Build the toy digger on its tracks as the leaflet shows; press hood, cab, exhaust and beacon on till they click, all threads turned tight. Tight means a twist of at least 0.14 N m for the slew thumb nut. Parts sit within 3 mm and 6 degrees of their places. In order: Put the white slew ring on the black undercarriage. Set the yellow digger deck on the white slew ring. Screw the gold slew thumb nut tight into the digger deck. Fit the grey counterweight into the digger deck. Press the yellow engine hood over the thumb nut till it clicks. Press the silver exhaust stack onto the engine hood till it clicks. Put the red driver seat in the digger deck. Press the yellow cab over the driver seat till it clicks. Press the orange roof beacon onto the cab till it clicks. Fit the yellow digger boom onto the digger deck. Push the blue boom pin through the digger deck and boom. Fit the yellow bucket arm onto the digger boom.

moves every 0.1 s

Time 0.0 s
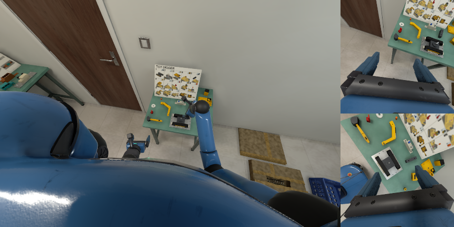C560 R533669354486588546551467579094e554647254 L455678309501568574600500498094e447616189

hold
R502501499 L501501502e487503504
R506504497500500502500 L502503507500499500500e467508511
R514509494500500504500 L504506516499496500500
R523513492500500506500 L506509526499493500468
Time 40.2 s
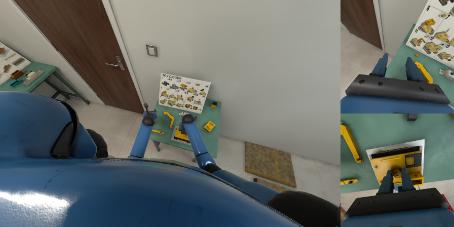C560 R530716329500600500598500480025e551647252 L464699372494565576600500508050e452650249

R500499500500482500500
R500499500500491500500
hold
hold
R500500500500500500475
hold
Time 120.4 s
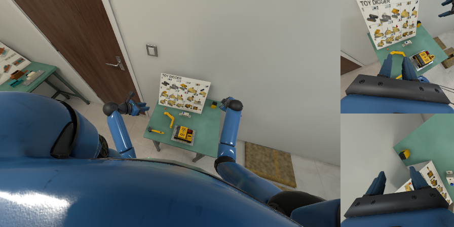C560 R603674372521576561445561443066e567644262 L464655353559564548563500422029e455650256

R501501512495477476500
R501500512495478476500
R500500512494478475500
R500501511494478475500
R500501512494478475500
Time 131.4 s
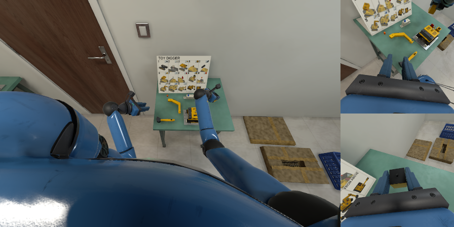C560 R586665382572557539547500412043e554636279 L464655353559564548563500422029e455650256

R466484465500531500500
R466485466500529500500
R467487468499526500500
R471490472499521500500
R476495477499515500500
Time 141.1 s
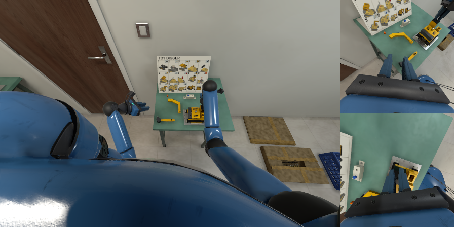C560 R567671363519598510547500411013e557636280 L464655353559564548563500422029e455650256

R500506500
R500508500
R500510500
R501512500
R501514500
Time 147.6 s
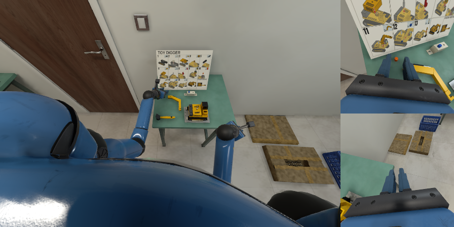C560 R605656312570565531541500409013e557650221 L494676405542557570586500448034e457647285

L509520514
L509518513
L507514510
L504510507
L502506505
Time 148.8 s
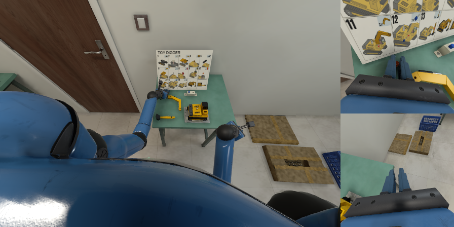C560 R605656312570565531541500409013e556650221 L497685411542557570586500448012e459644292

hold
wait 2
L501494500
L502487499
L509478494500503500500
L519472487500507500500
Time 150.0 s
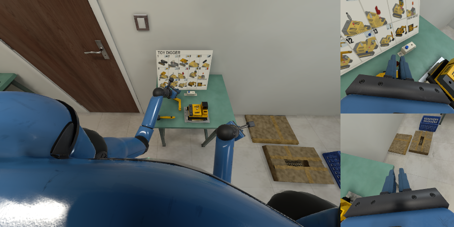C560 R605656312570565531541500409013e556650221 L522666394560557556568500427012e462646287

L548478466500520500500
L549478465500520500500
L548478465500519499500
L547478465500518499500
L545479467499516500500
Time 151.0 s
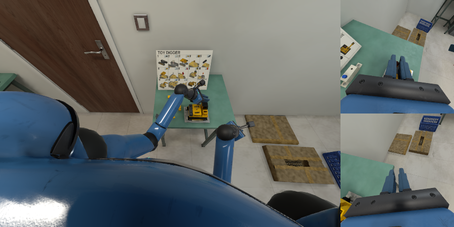C560 R605656312570565531541500409013e556650221 L564650363580557518522500403012e474643290

L501512498
L500507500
L500504500
hold
hold
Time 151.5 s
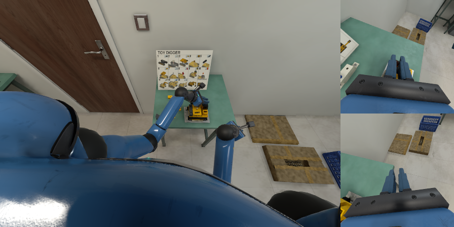C560 R605656312570565531541500409013e556650221 L565654363580557518522500403012e474643289

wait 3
L500500500
L500500499500500501500
L500502499
L500504500
L500505500
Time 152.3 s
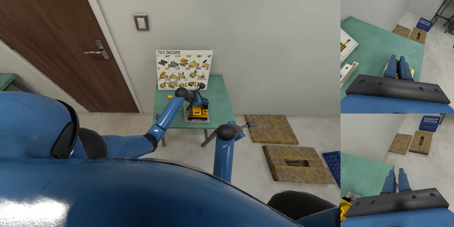C560 R605656312570565531541500409013e556650221 L565656362580558518522500403012e474643289

L500505500
L500506499
L500505499
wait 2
L500502500
L500504500
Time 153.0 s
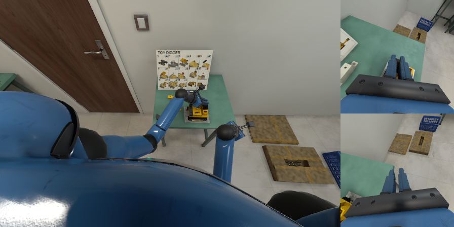C560 R605656312570565531541500409013e557650221 L565657362580557518522500403012e474643288

L500507500
L500509500
L501511500
L501513500
L501515500
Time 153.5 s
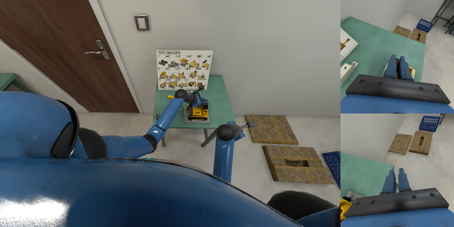C560 R605656312570564531541500409013e557650222 L566658363581556519522500403012e474644289

L501517500
L501501502500500500500
L501502500499500502500
hold
hold
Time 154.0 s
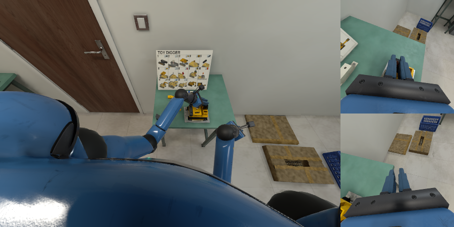C560 R605656312570565531541500409013e556650221 L565658362580557519522500403012e473644288

hold
hold
L500500501500500500500
hold
hold
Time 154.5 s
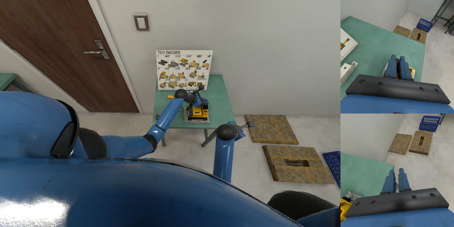C560 R605656312570565531541500409013e556650221 L565658363580556519523500403012e473644288

hold
hold
L501500500500500500510
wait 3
L500500500
hold
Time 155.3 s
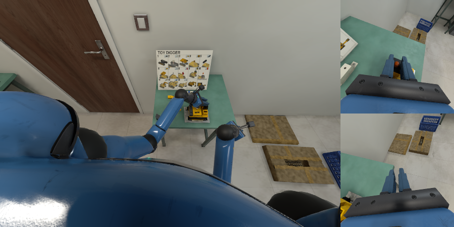C560 R605656312570565531541500409013e556650221 L565658363580556519523500403022e473644288

hold
hold
R497500502502502502500 L497496498500500501500
R494500504505504504500 L493492497
R489500507509507508500 L487486497499500501500
R484499510513510511500 L480481496
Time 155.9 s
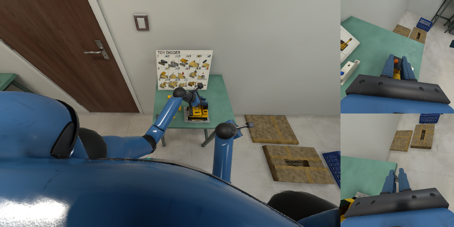C560 R601656315566567532533513406013e557650223 L561653361580558518523500403022e472644288

R481499513516514515500 L468484494500499501500
R479500514518517518538 L457491491500498501500
R479500514519518519500 L449498490499497501500
R479499513519519520500 L444503490499496502500
R480499512517520521500 L442506490499496502500
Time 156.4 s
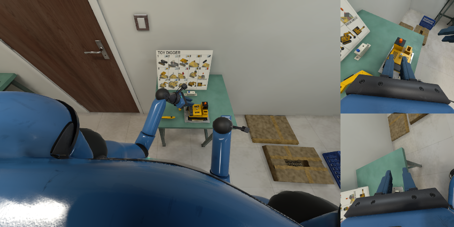C560 R590656322553576537490549414038e557650230 L535651356577560522528500404022e462648278

R481499512516521521500 L442506489499496502500
R482500511515521521500 L442506489499495503500
R483500511514521521500 L443506490499495503500
R483500511513522522500 L444506490499496502500
R483500512512523522500 L445506490499496502500
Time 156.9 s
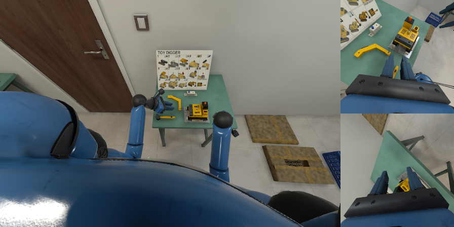C560 R580656329536584541437554444051e558650237 L503653351573563528536499407022e454650264

R484500511511523522500 L451506491499496502500
R484500511510523522500 L458505492499497502500
R484500511508524522500 L466504494
R484500511507524522500 L474503496500499501500
R485500511506524522500 L482502497
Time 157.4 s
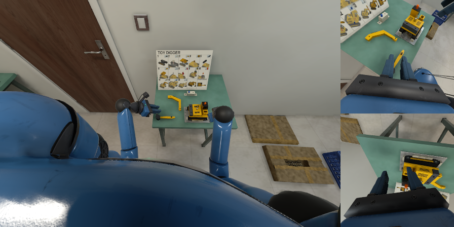C560 R571656335519588543404526489051e558649244 L483656347570565530540499408022e454650257

R485500510505524522500 L490501498
R484500511504524522500 L496501499
R484500511503525523500
R485500511501525523500
R485500511500525522500
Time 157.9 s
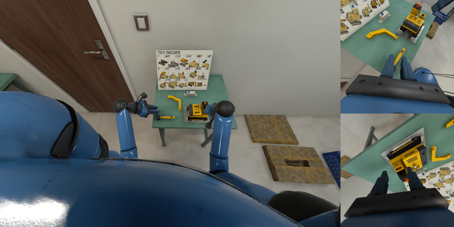C560 R562656341501591542408484536051e558648250 L482656347570565530540500408022e454650257

R485500511499525522500
R485500511498525522500
R485500512496525522500 L499499500
R484500512495524522500
R484500512495524522500
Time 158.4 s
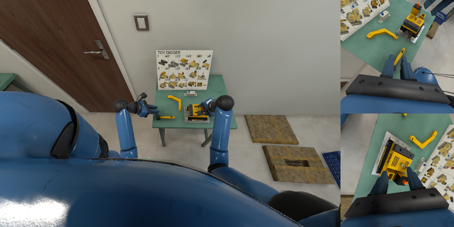C560 R553656348482590540448457574051e559647256 L481656347570565530540500408022e454650257

R484500513494525522500
R484501513492524521500
R485500514490524521500
R484501514489524521500
R484501515489523521500
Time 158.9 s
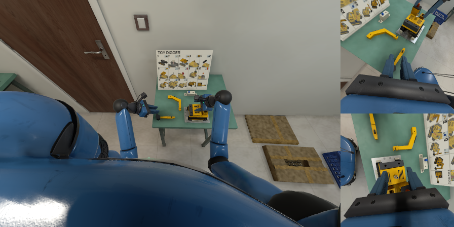C560 R544657355465586537506462593051e560644263 L481656347570565530540500408022e454650257

R483501516487523520500
R483501518486523520500
R481502520485522520500
R480503523485520518500
R475505534491513511500
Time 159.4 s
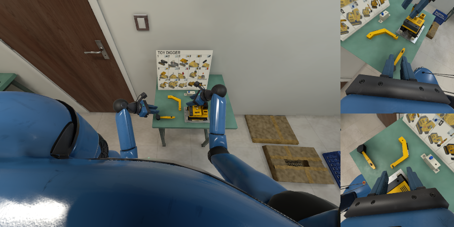C560 R534658367449580532550497586051e560640272 L481656347570565530540500408022e454650257

R471509544497505505500
R472512545
R477514540500501500500
R483518529
R489520517501500499500
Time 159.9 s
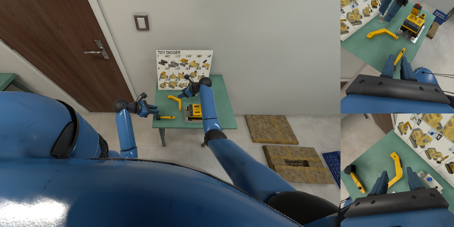C560 R521667388447579532553501585051e556629289 L482656347570565530540500408022e454650257

R493517508
R496512503
R498507501
R499504501 L500500500
hold
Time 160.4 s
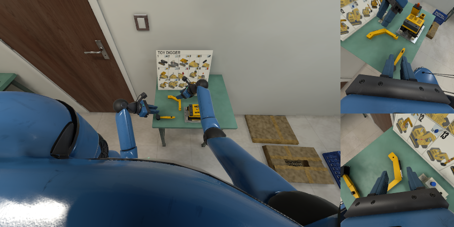C560 R519672390448579532553500585051e554627291 L481656347570565530540500408022e454650257

hold
hold
R498503500
R496508502
R493514504
R490519506
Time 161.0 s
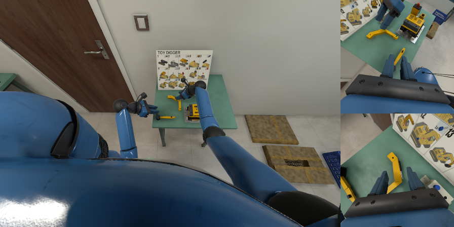C560 R517677391448579532553500585051e553626292 L482656347570565530540500408022e454650257

R490520506
R491518505
R493515504
R495511504
R496508502
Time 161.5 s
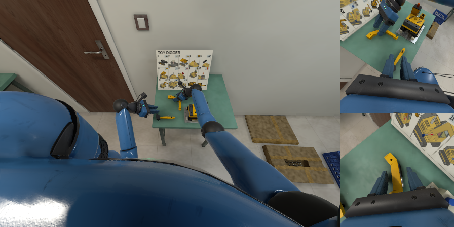C560 R513685394448579532553500585051e551622297 L482656347570565530540500408022e454650257

R498505501
hold
hold
R500501500
R500501500500500500467
hold
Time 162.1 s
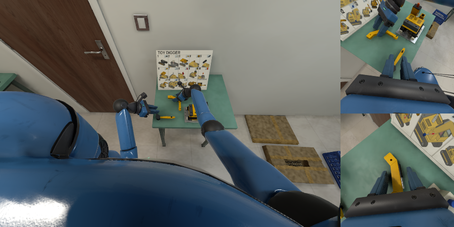C560 R512686394448579532553500585050e551621298 L482656347570565530540500408022e454650257

hold
hold
hold
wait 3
R500495500
R500488499
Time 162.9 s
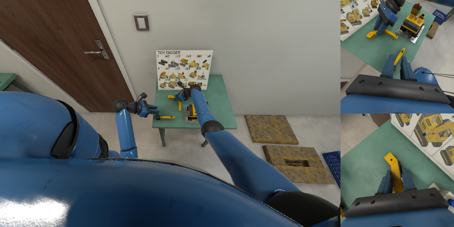C560 R513685394448579532553500585028e551621297 L482656347570565530540500408022e454650257

R500477494
R501468486500498499500
R504466474501492493500
R507468464501486486500
R509472462502481480500
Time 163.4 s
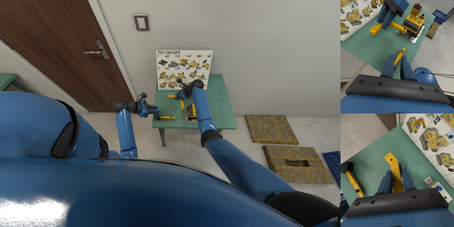C560 R514670383454584528543493590028e551630288 L481656347570565530540500408022e454650257

R511476466504478477500
R513478470506477477500
R515479473508477478500
R516481475510477478500
R517482477512476479500
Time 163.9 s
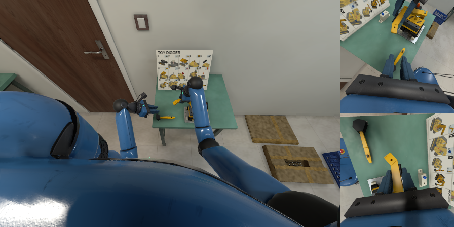C560 R522657367481594527495471596028e548635279 L482656347570565530540499408022e454650257

R518482480514476481500
R519482482516477482500
R521484483517477483500
R523485484518477485500
R525486485520478487500
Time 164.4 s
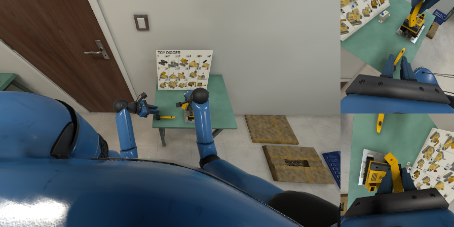C560 R533648356494586551444455569028e550644263 L482656347570565530540499408022e454650257

R527487487521478489500
R531489489522477491500
R534491490522477493500
R537493492522479495500
R540496494520481497500
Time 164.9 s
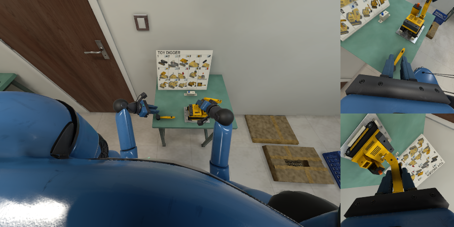C560 R551642350478560577417447518028e558650238 L481656347570565530540500408022e454650257

R541501496512489498500
R537506498505497499500
R523513500
R510518500
R503516500
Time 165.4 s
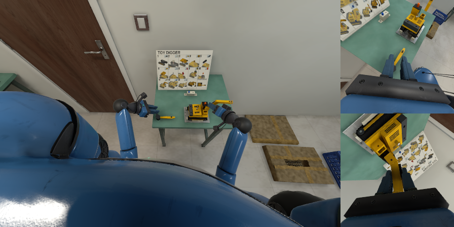C560 R566647349471551581415447503028e558650233 L481656347570565530540500408022e454650257

R500512499
R500507500
R500504500
hold
hold
